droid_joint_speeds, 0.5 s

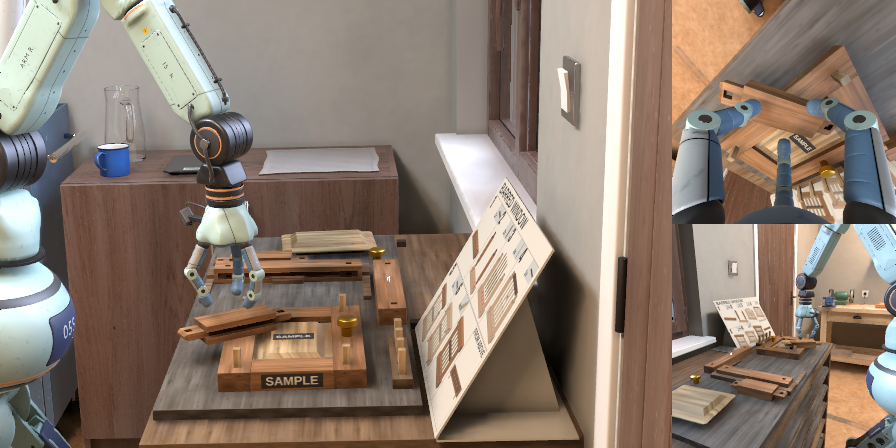R joints 23 18 121 7 33 -49, 362 -157 110, 1 1 -100, 94 35 1, 59, tips 0 -38 147, 33 19 146, -33 19 147. Torso joints 265. Base. Camera 532 -1832 672, 0 97 -26, 100 -1 -2

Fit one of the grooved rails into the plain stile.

[0.09, -0.01, 0.03, 0.03, -0.02, -0.41, 0.58, 0.000, 0.000, 0.000, 0.000, 0.000, 0.000, 0.000, 0.000, 0.000, 0.000, 0.000, 0.000, 0.000]
